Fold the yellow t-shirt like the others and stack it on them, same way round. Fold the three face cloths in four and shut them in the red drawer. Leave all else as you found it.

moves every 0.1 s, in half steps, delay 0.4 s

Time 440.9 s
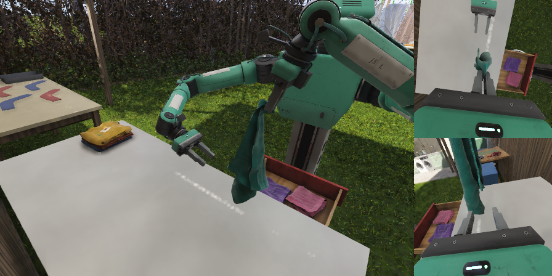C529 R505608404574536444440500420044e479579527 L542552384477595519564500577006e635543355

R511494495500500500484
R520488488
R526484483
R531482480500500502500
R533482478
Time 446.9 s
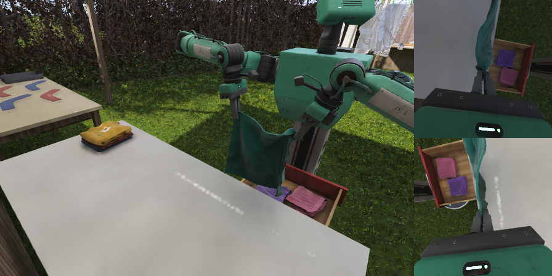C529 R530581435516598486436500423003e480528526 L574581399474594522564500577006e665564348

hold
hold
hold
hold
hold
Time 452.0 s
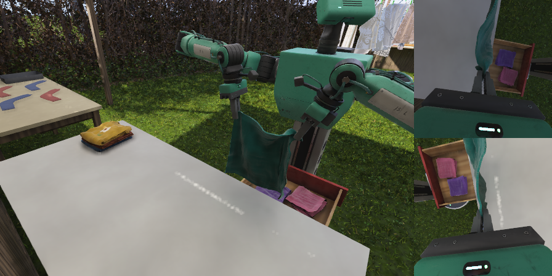C529 R530581435516598486436500423003e480528526 L573581399474594522564500577006e665564348

R500498504 L506498501513468495500
R497498506 L506500501515470494500
L504500498515470496500
R500500504 L504498498515468496500
R500500504 L506498499515468496500
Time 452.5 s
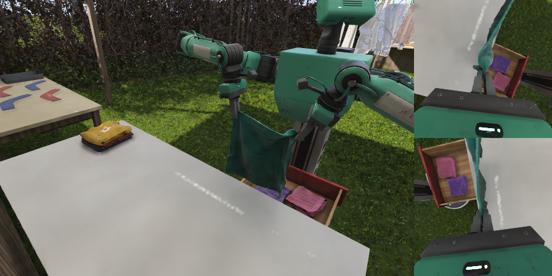C529 R530581435516598486436500423003e479528526 L574581398471592525545490589006e668565348

R497498506500500498500 L506498499515468496500e518498500
L504498498515468496500
R498498504 L504498498515470496500
R498498504 L504500498513474495500
R500498504 L506498499510478497500
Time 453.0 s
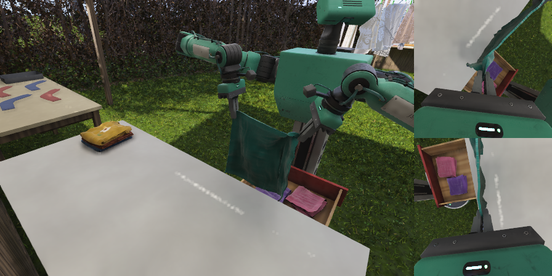C529 R529581436517598486436500423003e479529528 L575581397467590529513474596006e673566348

R500498504 L504498500508482499500
L504498500504490498500
L502498500502496498500
hold
hold
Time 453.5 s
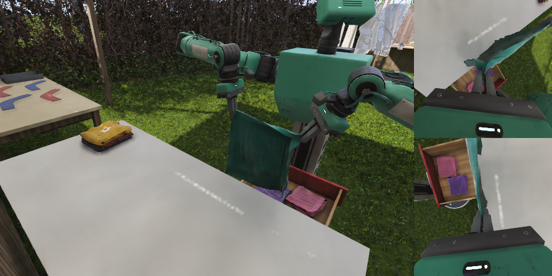C529 R528581437517597486436500423003e479529529 L576581397463588531491463593006e677567348

hold
hold
hold
hold
hold
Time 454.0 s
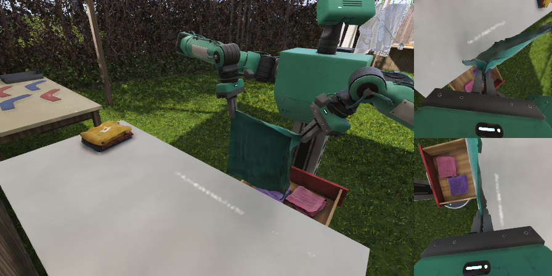C529 R528581437517597486436500423003e479529529 L576581397463587531488462592006e677567348

hold
hold
hold
hold
hold
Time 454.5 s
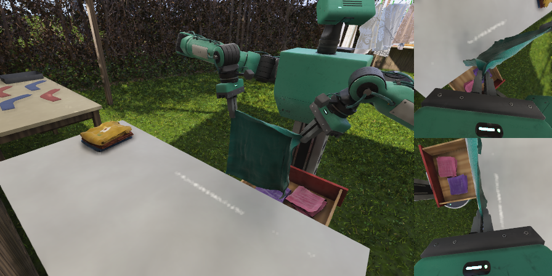C529 R528581437517598486436500423003e479529529 L576581397463587531488462592006e677567348

hold
hold
hold
hold
hold
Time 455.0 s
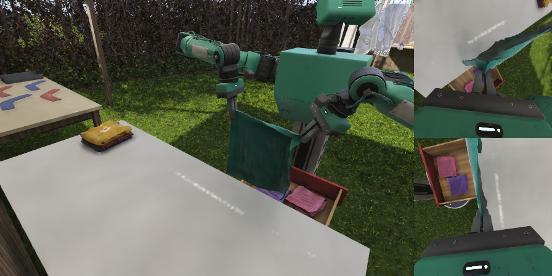C529 R528581437517598486436500423003e479529529 L576581397463587531488462592006e677567348

hold
hold
hold
hold
hold
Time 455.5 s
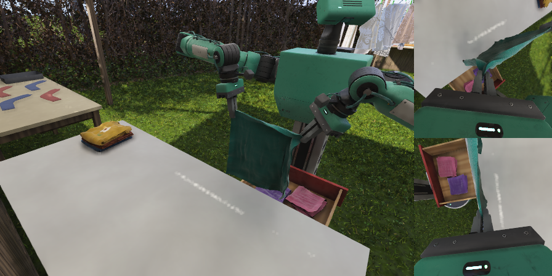C529 R528581437517598486436500423003e479529529 L576581397463587531488462592006e677567348

hold
L502498502500494498500
L502498502500488496500
L502498502503482492500
L502498500505474489500
L502498500506470487500
L502498500506468487500
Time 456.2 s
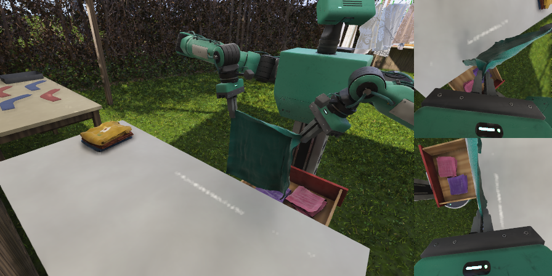C529 R528581437517598486436500423003e479529529 L576581397463588531485462591006e677567348

L502498500506468487500
L502498502506468487500
L502498502506468485500
L502498502506466485500
L502498500506466487500
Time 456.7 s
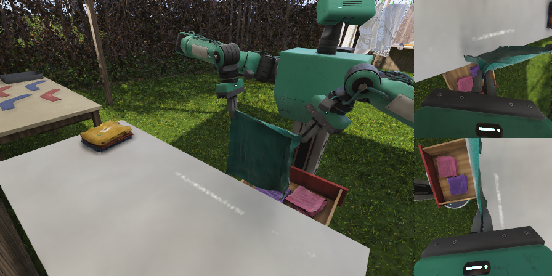C529 R528581437517597486436500423003e479529529 L576581397466590526458461582007e675564348

L502498500506468487500
L504498502504470486500
L504498502504472486500e488484499
Re500496500 L502498502503478490500
L502498500503482492500
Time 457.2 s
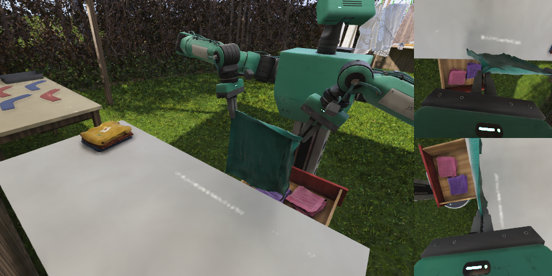C529 R528581437517597486436500423003e479529529 L576581397471593521430465562007e671561348

L504498500503488494500
L504500500500496498495
hold
L504498500500500500500
hold
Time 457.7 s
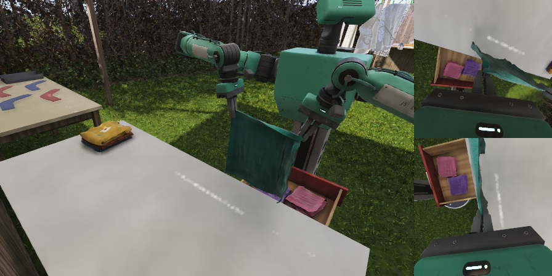C529 R528581437517598486436500423003e479528529 L576581397477595519415471543006e668557348

hold
hold
hold
hold
hold
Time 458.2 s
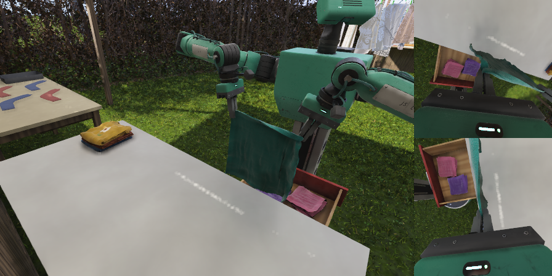C529 R528581437517597486436500423003e479528529 L576581397477595519414471542003e668557348

hold
hold
hold
hold
hold
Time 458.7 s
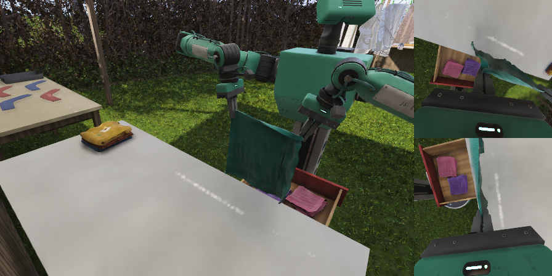C529 R528581437517597486436500423003e479528529 L576581397477595519414471542003e668557348

hold
hold
L502498500
hold
hold
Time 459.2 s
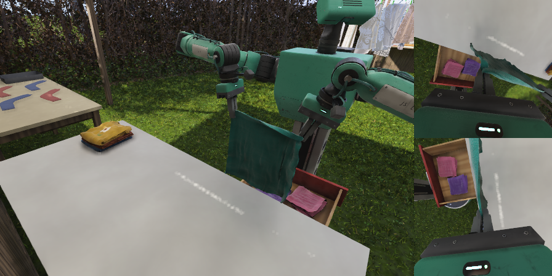C529 R528581437517597486436500423003e479528529 L576581397477595519414471542003e668557348

hold
hold
hold
hold
R502510502 L504512500
R502524502 L504526500
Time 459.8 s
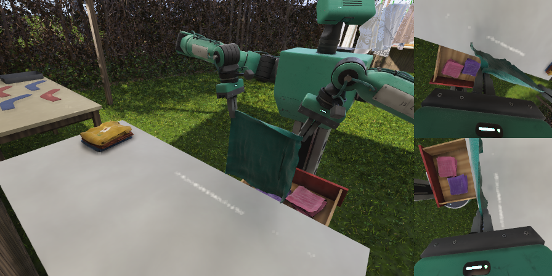C529 R528581437517597486436500423003e479528529 L576581397477595519414471542003e668557348

R502536502 L502538500
R502544502 L502544500
R502550502 L502550500
R500550498500500502500e497514488 L500550498
R495548493502500500500 L493550493500502498500
R487544488504500498500 L486546486502502496500
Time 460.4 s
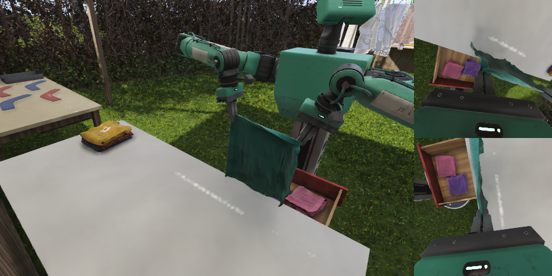C529 R528586437517598486436500423003e479531529 L576586397477595519414471542003e669560348

R476540481505500495500 L478540479507500495500
R471534476507500493500 L473534475507500493500
R471530474509500495500 L471530474507500493500
R471528474507502495500 L471528474507500495500
R473530475504502497500e502510470 L473530473504500497500
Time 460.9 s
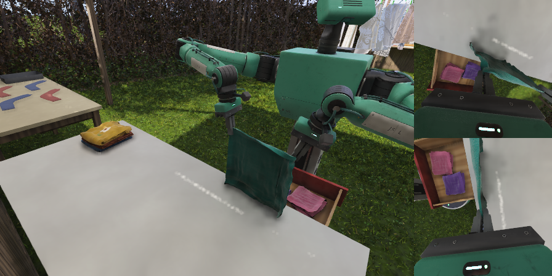C529 R527599435518598488436502423003e478536526 L574599395479596520414472542003e669567348

R473532475504500498500 L475530473502502498500
R473532473 L477532473
R475534473 L475534473498502502500
R475534473498500500500 L475536471498504502500e483508504
R475534473 L477534471498504502500
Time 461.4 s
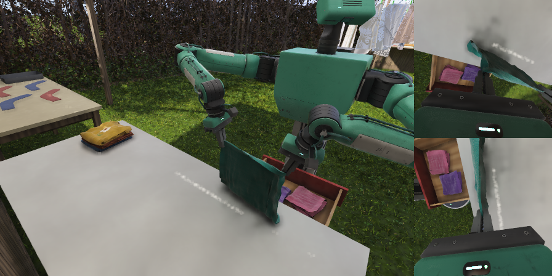C529 R518609428523597494436511424003e477540519 L565609388484595527412474540003e663572349

R475536475 L477534473498504502500
R475536475 L477536473
R477536473498500502500 L477536471498502502500
R477534473 L477534471498504502500
R475534473 L477534473498504502500
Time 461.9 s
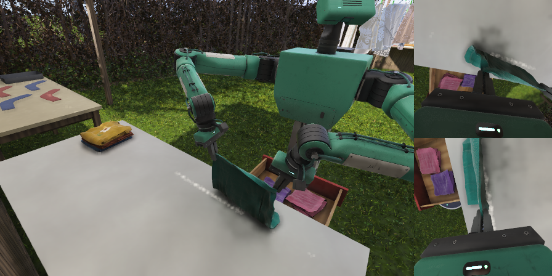C529 R511619420524597495436512424003e478545512 L558619380485595527414474543003e659575351

R475534473e508516465 L477534473498502502500
R479532475 L479532475498502502500
R480526479 L483528476498504502500
R486522484500500502500 L486522482
R489516489 L490516487
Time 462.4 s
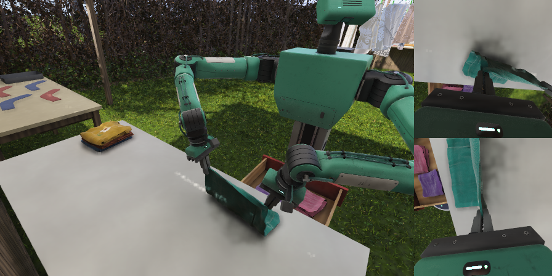C529 R504629412524597494436511424003e479552505 L551629372484595527416473547003e653580353

R495508495
R500500500
hold
L502498500
hold
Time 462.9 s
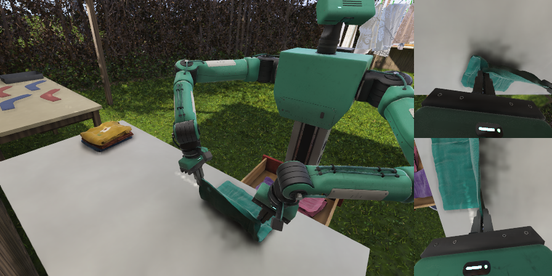C529 R498637406523597494436510424003e480555499 L546637366484595526417473549003e648582354

hold
hold
R509498509496500503500 L509498507496500503500
R516498516491500507500 L514498514491500509500
R523496523487500510500 L522496521487500510500
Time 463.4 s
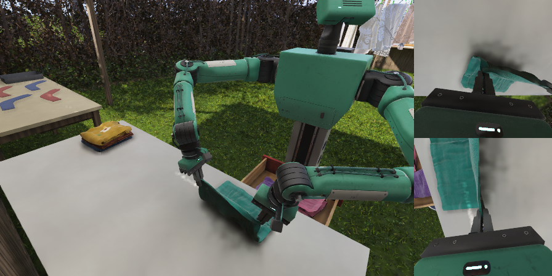C529 R498637406523597494436510424003e480555499 L545637366484595526417472549003e648583355

R527496527484500512500 L525496525484500512500e535496492
R529496530484500512500 L525498525484500514500
R531498528482500512500 L525500525484500514500
R531504530482500514500e494494534 L527506525482500514500
R529508530482500516500e494494532 L525508525480500516500
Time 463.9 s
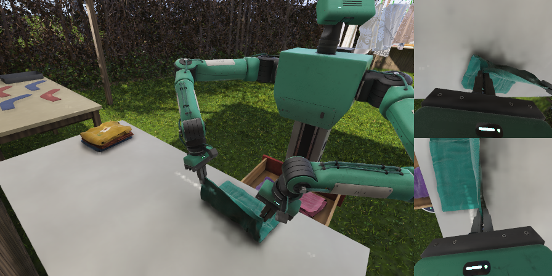C529 R502637410515598485436498423003e478554506 L549637370476596517419471551003e656582353

R529512528480500518500e497502526 L525514523482500516500e518504502
R527516527480500518500 L523518523482500516500e532518504
R525518527480500516500 L524520521482500516500
R525518525480500516500 L522520521482500516500
R527520527480500518500 L522520521482500514500
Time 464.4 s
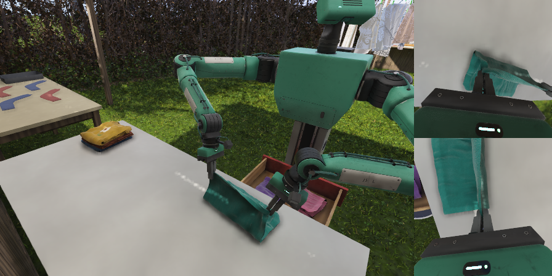C529 R509638417503595470437479425003e477552514 L555638376464593503423469556003e665583352

R525520525480500518500 L522520521482500514500
R523522523480500518500 L522524521482500514500
R523524523480500518500 L520526519482500514500
R521526523480500516500 L518528516484500512500
R520528521480500516500 L518528516484500512500
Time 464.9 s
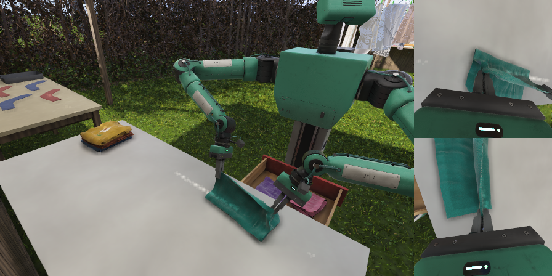C529 R517644424489587452443455431003e476558521 L561644382451586487428468561003e674589354

R518530518482500516500 L518530516484500512500e520528515
R520530519482500516500 L518528516484500512500
R518526518482500514500 L516526514486500512500
R516522518484500512500e511538505 L515522512489500511500
R512518514489500511500 L513518512491500507500
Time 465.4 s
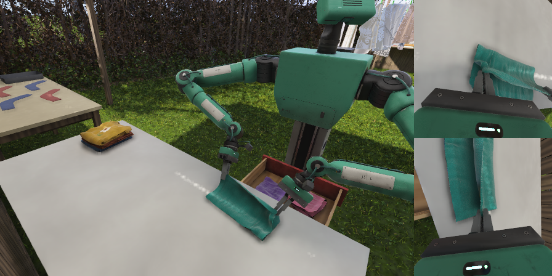C529 R522652430476574438451435442003e478573527 L566652387441576475432469567003e681598358

R511514509491500509500 L509514509491500505500
hold
R502500504
L502498500
hold
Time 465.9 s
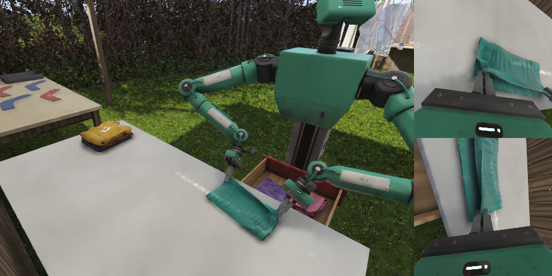C529 R526659434468562428459423451003e481585529 L569659390434568467435470570003e686605363

R502498502498500500521 L502498500500500502521
hold
hold
hold
hold
hold
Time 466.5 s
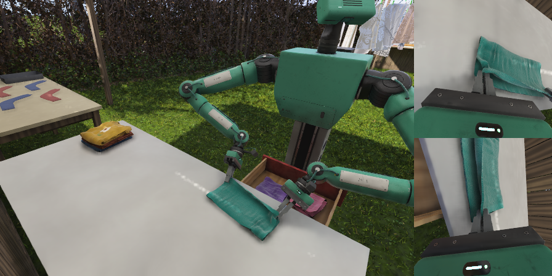C529 R527659434468561427460422453010e481587530 L570659390433566467435470570013e686607364

R504498502 L504496502
R507490511 L511486505
R511478522 L521474511
R514470532 L528468516
R516468534 L530468518
R511480522 L521480513
L508492503
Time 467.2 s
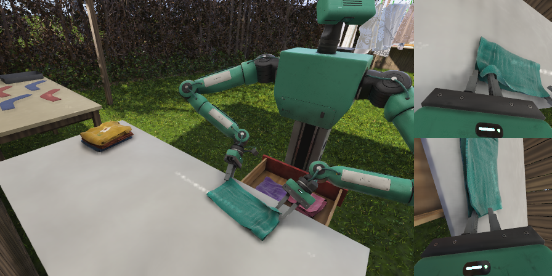C529 R528658436468560427460422453024e481586530 L571658391433566467436470570024e687606363

Le493494495
hold
hold
hold
R502498502
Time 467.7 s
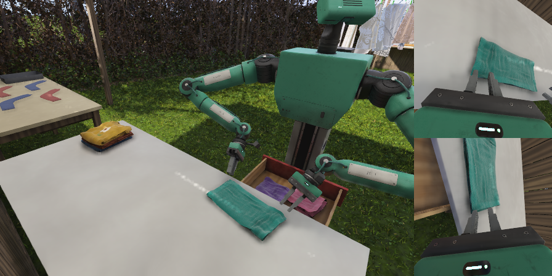C529 R530653441468560427460422453024e481585535 L576652394433566466436470570024e692604363

L502500502
R500498502 L500500502
hold
hold
hold
R500488500506494497500e492474499 L502496504500500496500
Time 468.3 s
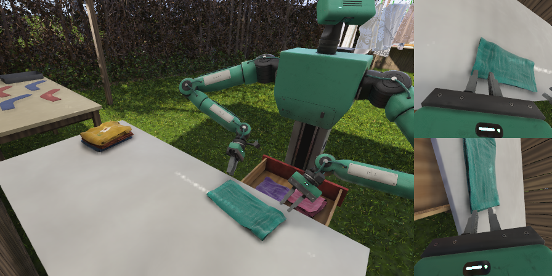C529 R530653441468560427460421453024e481585535 L576652394433566466436470570024e691604363

R498476500511488495500e487454505 L501492508503500492500
R494468499515484492500 L499488510505500491500
R492464497519480490500 L497486512505500489500
R491464491521476490500 L496486514506500487500
R492470485521476490532 L498486514506500487532
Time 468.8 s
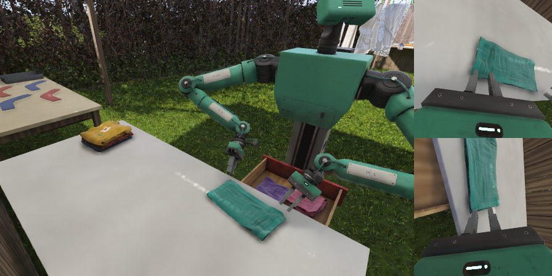C529 R530651441471563428460424449024e480583536 L576652394434568467435471570024e690604362

R491480475521476492500 L499486512506500487500
R492490469523474497500 L499486512506500487500
R492494465522474499500e495442441 L499486512506500487500e483496494
R490496463523474497500e499452441 L496486514506500487500e465488492
R490496463523474497500e501462446 L492490515506500485500
